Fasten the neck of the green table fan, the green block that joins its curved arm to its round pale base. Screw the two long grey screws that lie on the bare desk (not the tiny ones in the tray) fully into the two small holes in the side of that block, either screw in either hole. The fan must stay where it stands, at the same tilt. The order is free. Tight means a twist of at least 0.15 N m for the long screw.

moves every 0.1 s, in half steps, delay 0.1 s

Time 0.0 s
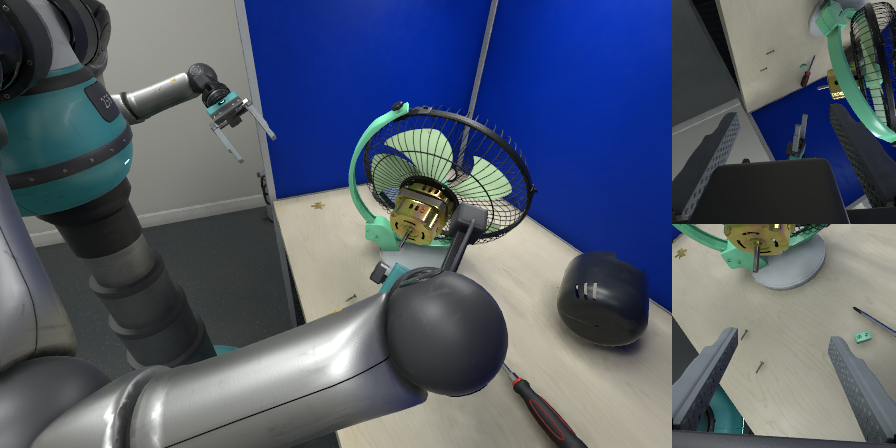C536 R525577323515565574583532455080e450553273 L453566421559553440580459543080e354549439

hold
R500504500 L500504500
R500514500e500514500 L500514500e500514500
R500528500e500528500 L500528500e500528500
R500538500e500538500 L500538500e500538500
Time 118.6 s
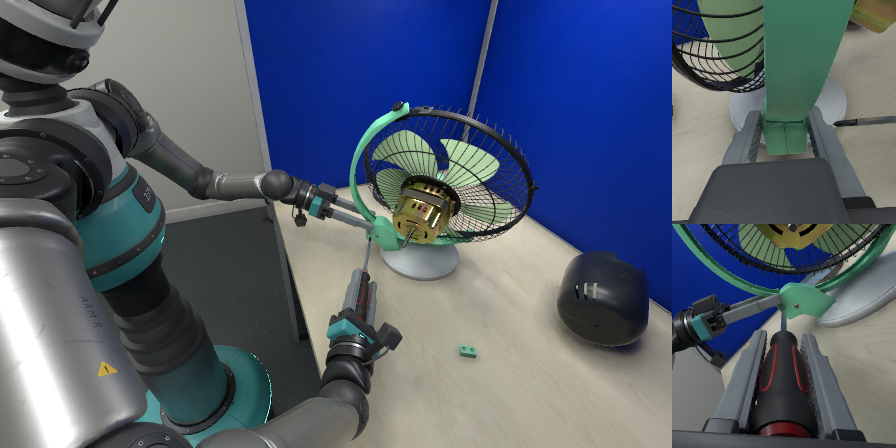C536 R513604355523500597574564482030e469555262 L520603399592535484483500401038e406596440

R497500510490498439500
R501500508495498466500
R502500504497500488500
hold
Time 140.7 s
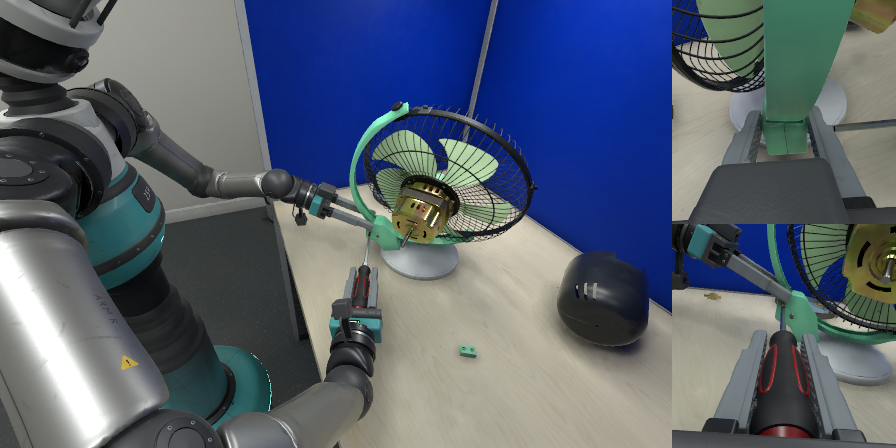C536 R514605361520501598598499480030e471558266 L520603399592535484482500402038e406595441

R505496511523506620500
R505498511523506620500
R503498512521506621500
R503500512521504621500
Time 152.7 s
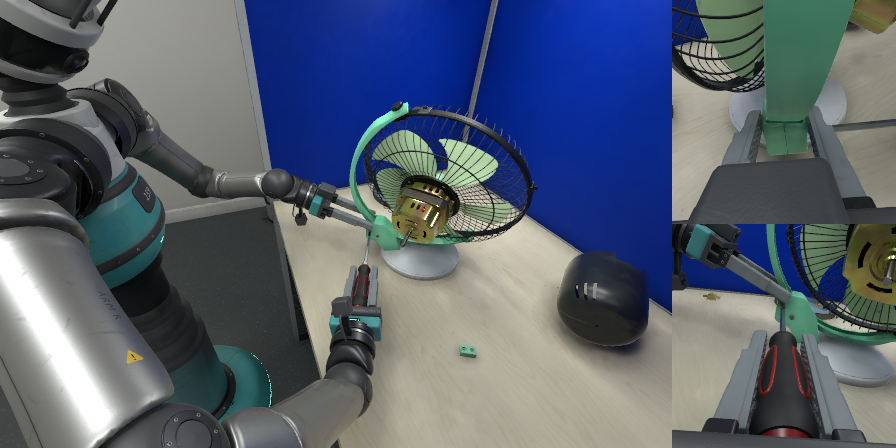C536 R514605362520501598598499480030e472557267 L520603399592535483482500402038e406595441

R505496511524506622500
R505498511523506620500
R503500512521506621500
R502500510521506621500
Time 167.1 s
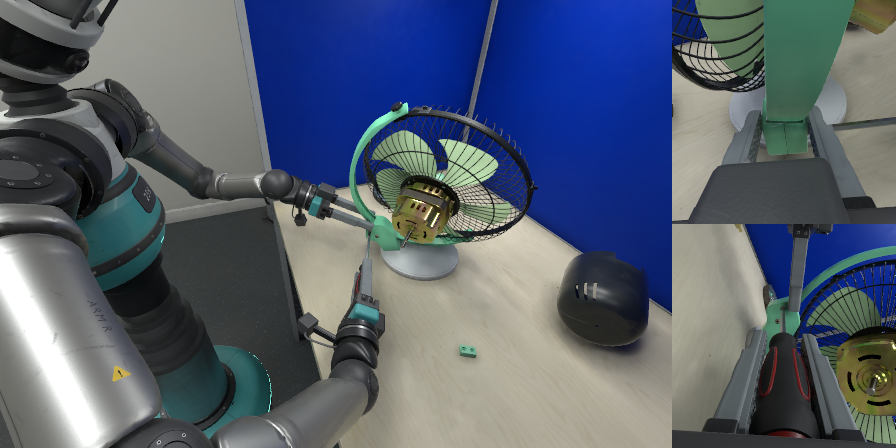C536 R514605362516503599533406498030e470560265 L519603399592535484483500401038e406596441

R503496514504502509500
R502496514510504552500
R501494513520504596500
R503494512522504616500
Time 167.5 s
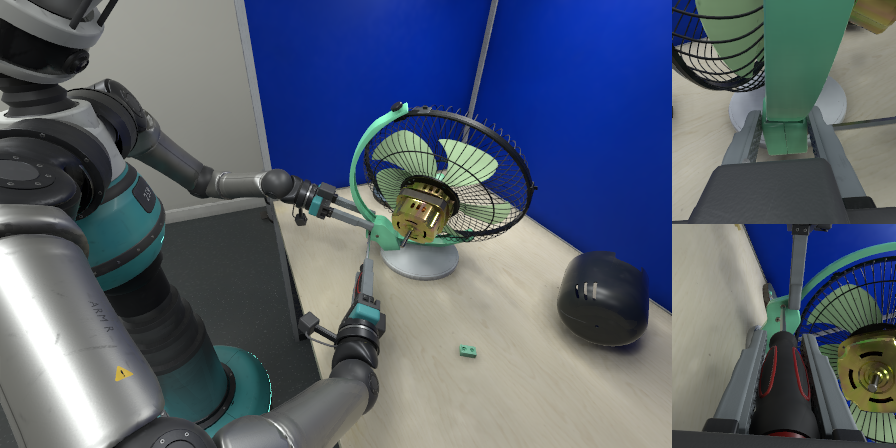C536 R514605362517503599544411495030e470560266 L520603399592535484482500402038e406595441

R503492512524504622500
R503492512524506622500
R503492512524506622500
R505494511524506622500
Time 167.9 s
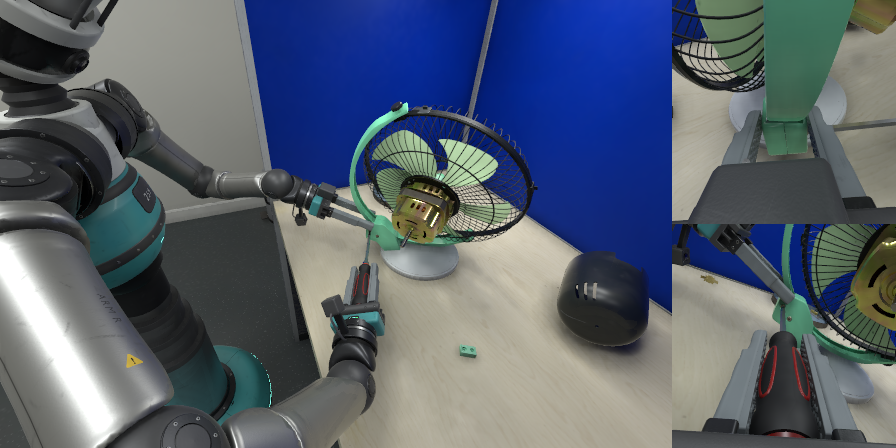C536 R514605363519501598595476482030e472558267 L520603399592535484482500402038e406595441

R506494510524506622500
R505496511524508622500
R505496511523508614500
R502498510515504574500
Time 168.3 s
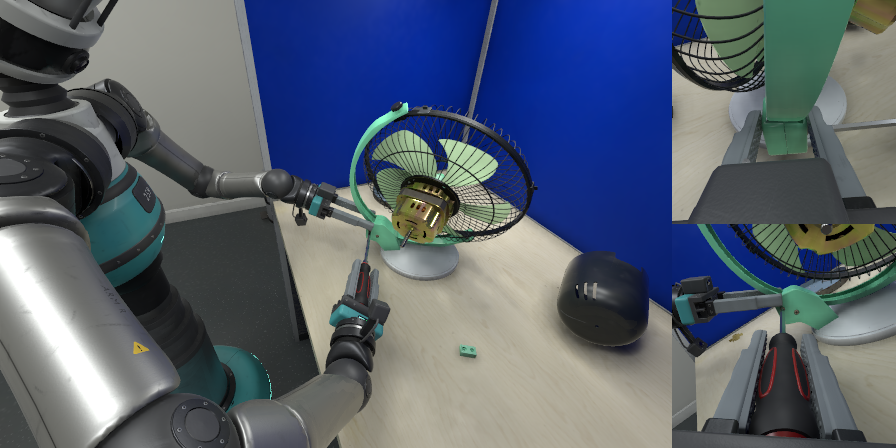C536 R515605363522501597577561482030e473556267 L520603399592535483482500402038e406595441

R502496510506502530500
hold
hold
R502498510510502552500
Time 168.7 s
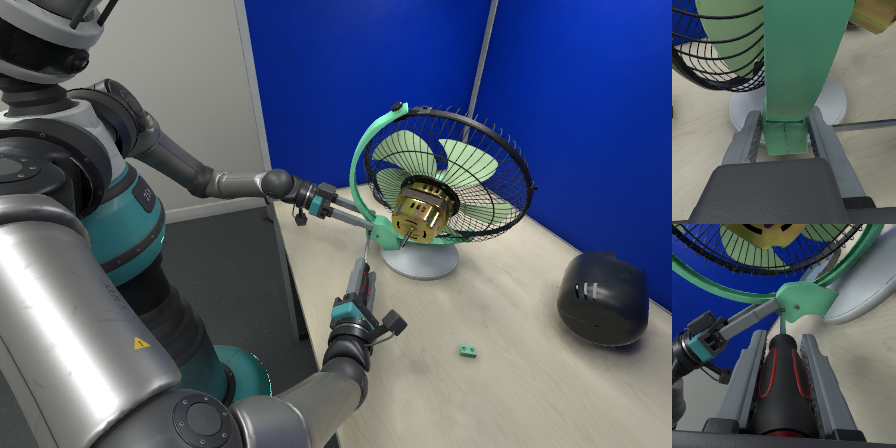C536 R515605363524502597554583485030e474555267 L520603399592535483482500402038e406595441

R502500510519504600500
R502500510523506620500
R500498511521504615500
R500496511515502574500
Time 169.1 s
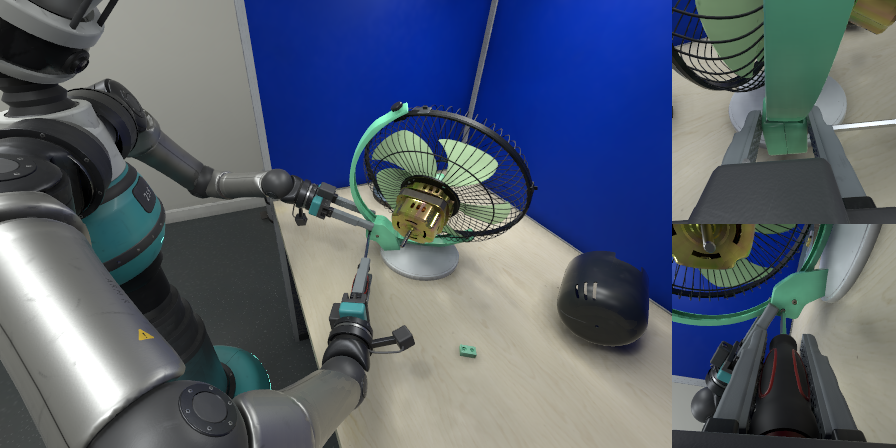C536 R515605363525504597501600495030e475553268 L520603399592535483482500402038e406595441

R500496511508502529500
hold
hold
R499496503502502504500
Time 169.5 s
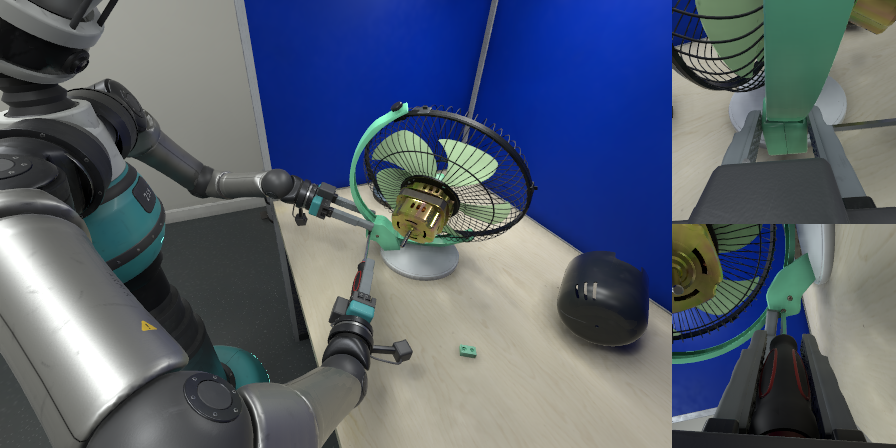C536 R515606363525506597470595502030e476551269 L520603399592535483482500402038e406595441

R498494496500504496500e488504487
R500494496494502453500e483516485
R501494497486498408500
R502494499483496386500
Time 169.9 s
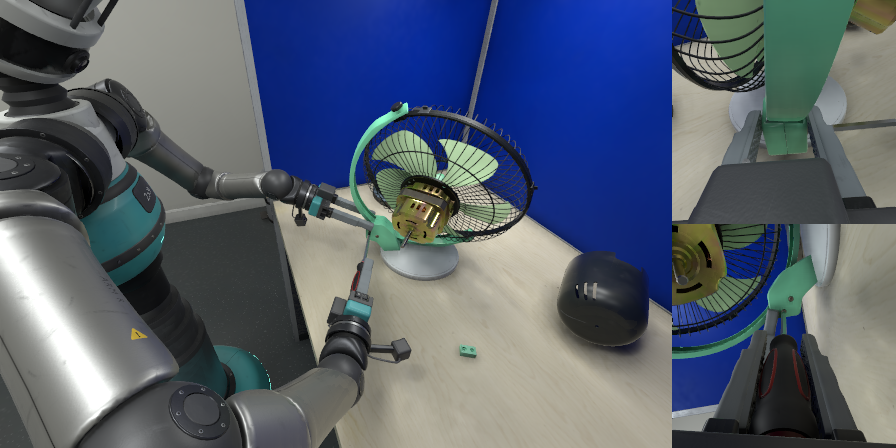C536 R515605362526506596483599498030e474552267 L519603399592535484483500401038e406596441

R500494500482496382500
R498494501482498382500
R498496501481498380500e496512502
R496498500479496381500
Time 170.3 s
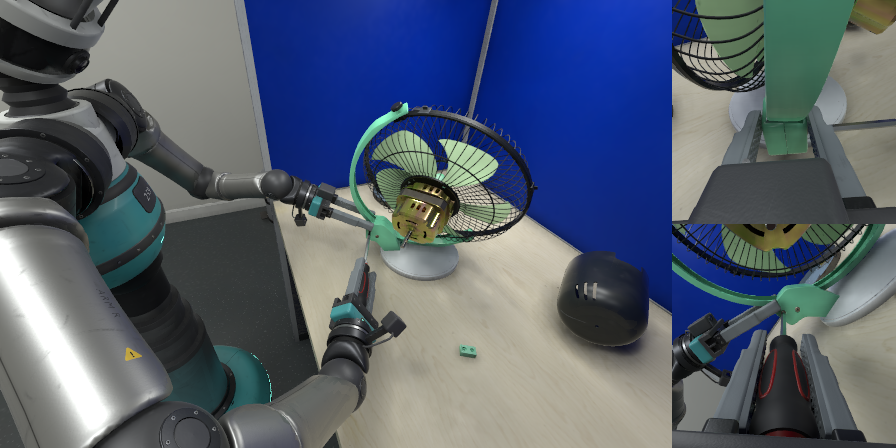C536 R515604362525500597563576484030e472557266 L519603399592535484483500401038e406596441

R496500502479496381500
R497500499480496383500
R498500501480498383500
R498502501479498381500
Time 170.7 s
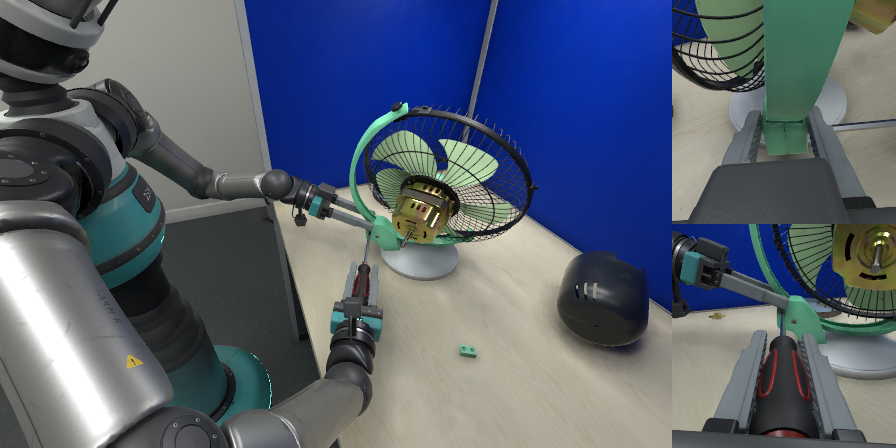C536 R514604362519498598598496481030e471559266 L519603399592535484483500401038e406596441

R500502500479498381500
R502502499479500381500
R502502499480500389500e496500495
R503502503489502431500
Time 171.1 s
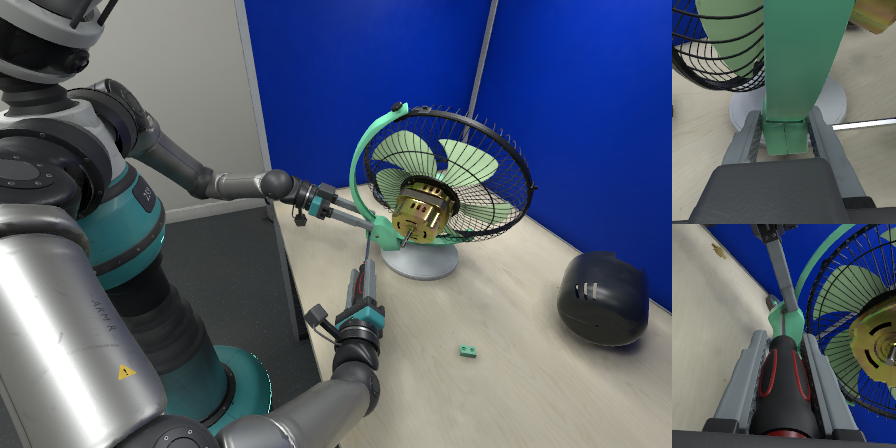C536 R513604362514501599559419492030e470561266 L519603399592535484483500401038e406596441

R504500505496502474500
R504498509500502496500
R505496511504502509500
R503496514510504552500
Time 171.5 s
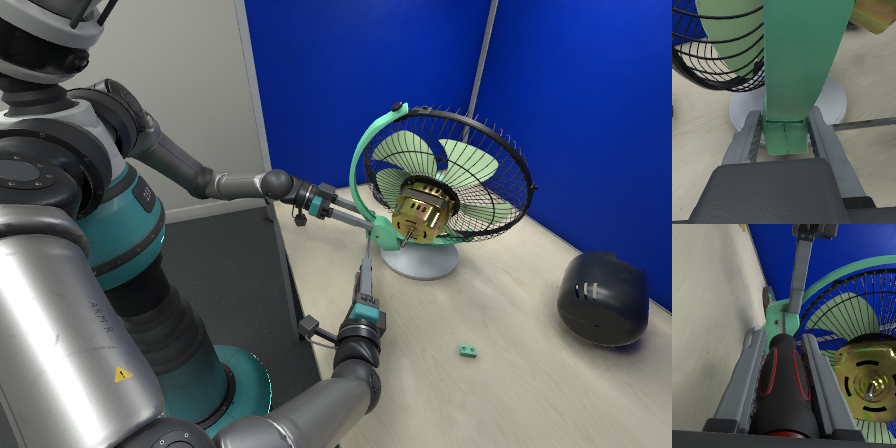C536 R514605363514503599531405498030e470561266 L520603399592535484483500401038e406596441

R503494512518504596500
R503492512522504616500
R503492512523504620500
R505492511524506622500
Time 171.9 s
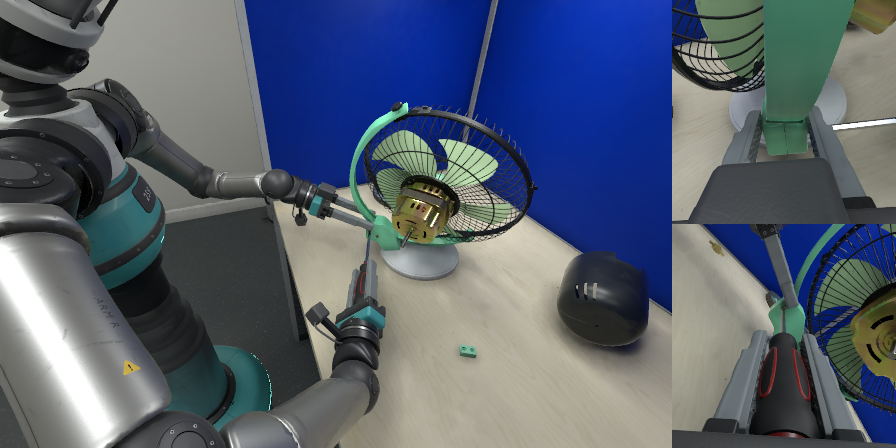C536 R514605363516501599576437488030e471560267 L520603399592535484482500402038e406595441

R505492511525506624500
R506494510525506624500
R506496510524506622500
R506496510524508622500
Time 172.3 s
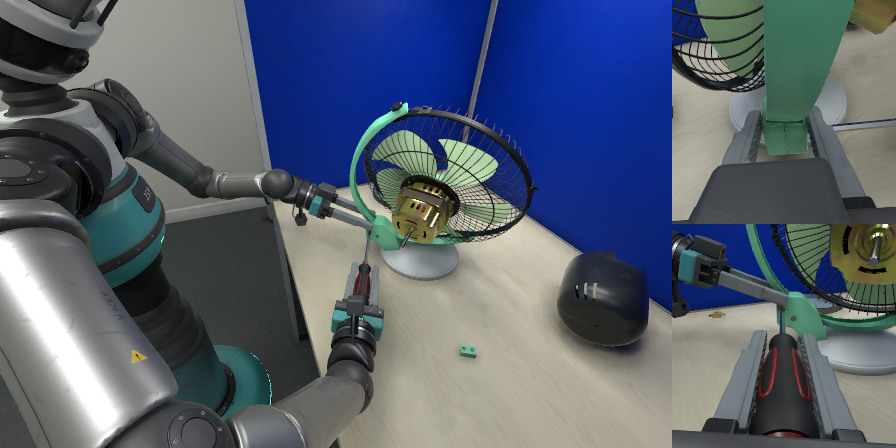C536 R515605363521499598596521480030e472558267 L520603399592535484482500402038e406595441

R505498511524508622500
R504500509522506623500
R502500510522504623500
R502500510522506623500
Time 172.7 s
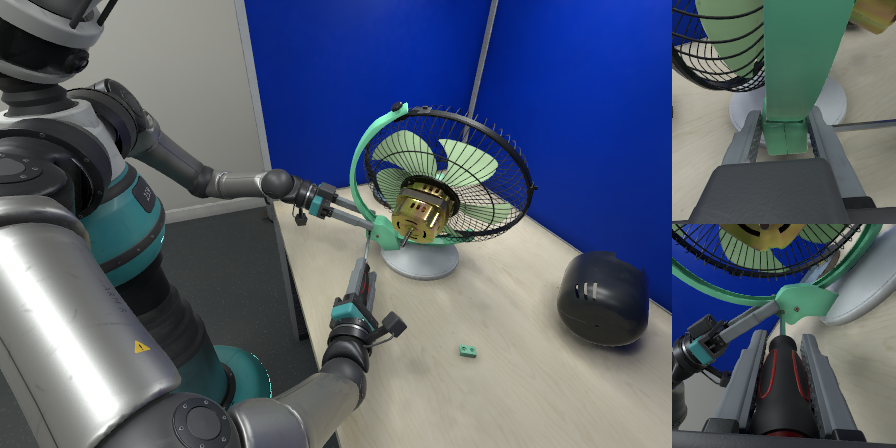C536 R516605363525502597543589487030e474555267 L520603399592535483482500402038e406595441

R499500509521506615500
R499498503515504574500
R498496496506500521500
R498494494496498458500
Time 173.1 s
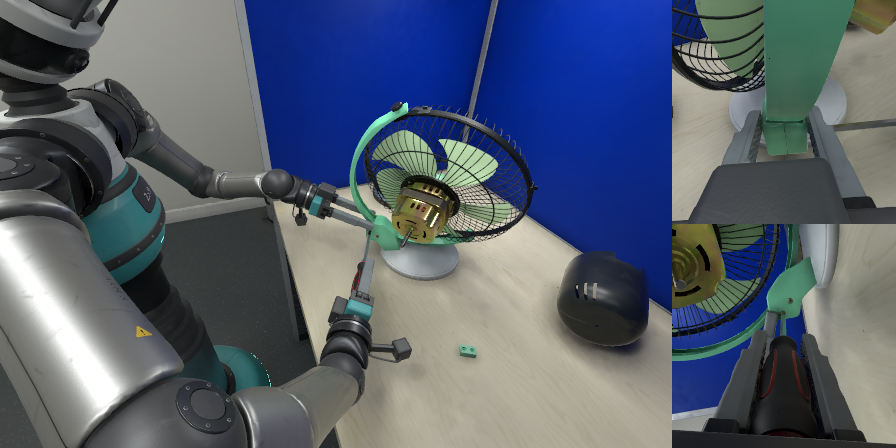C536 R516606363526507596472596501030e475552268 L520603399592535484482500402038e406595441

R499492498486496408500
R498494501482496388500
R498494501482496382500
R497496499481496380500
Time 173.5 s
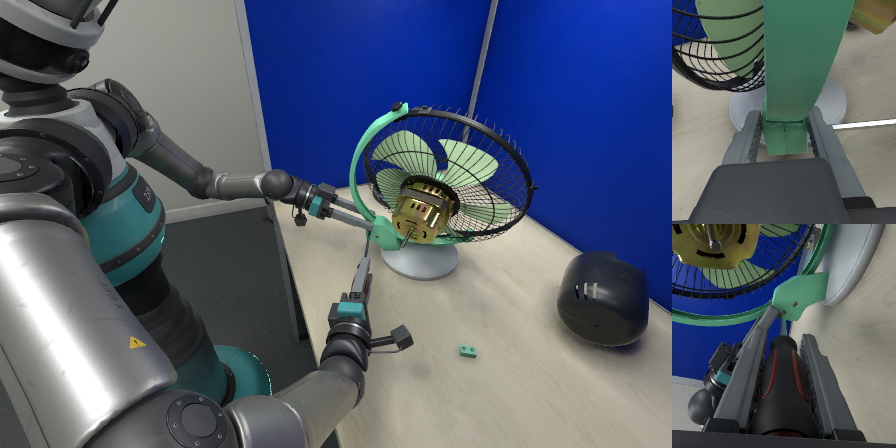C536 R515605362526503597525596490030e473554267 L519603399592535484483500401038e406596441

R498496501479496381500
R496498502480496383500
R496500502480496383500
R496500500479498381500
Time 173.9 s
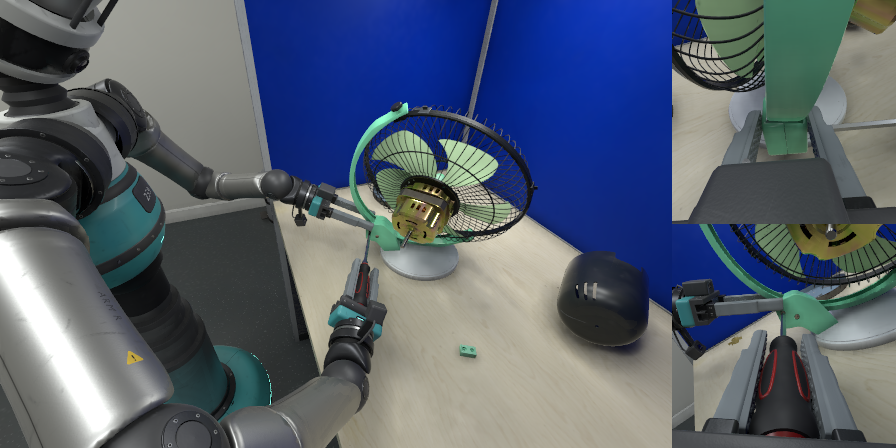C536 R515604362522498598590540480030e472558266 L519603399592535484483500401038e406596441

R497500499479498381500
R499502498479498381500
R500502500480498389500e497502499
R502502499489500431500
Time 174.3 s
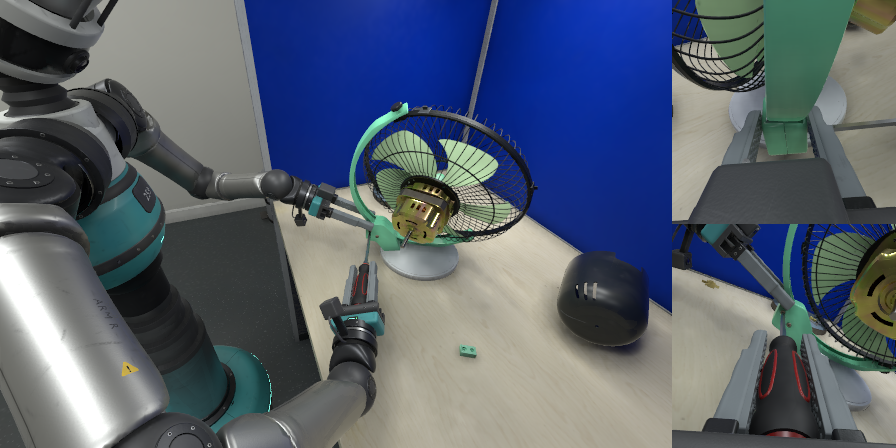C536 R514604362516499599587453485030e470561266 L519603399592535484483500401038e406596441

R503500501496502476500
hold
hold
R502500499491502452500
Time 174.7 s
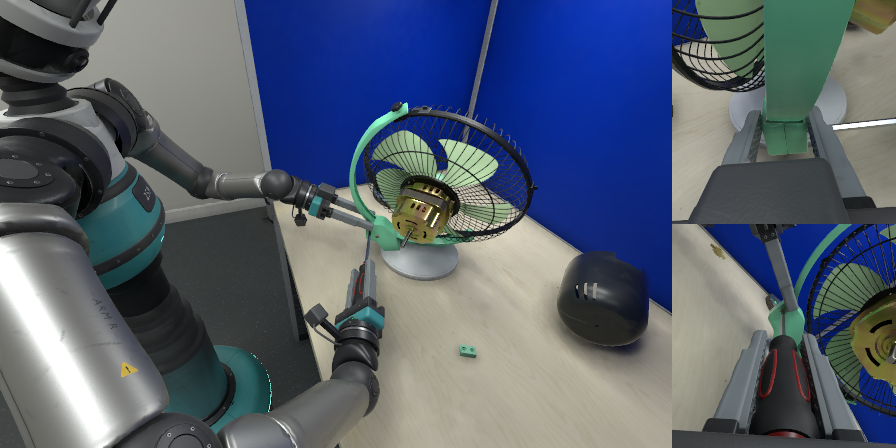C536 R514604362515500599568428490030e470561266 L519603399592535484483500401038e406596440

R502500499485500411500e498498496
R502500499490500433500
R503498501496502476500
hold
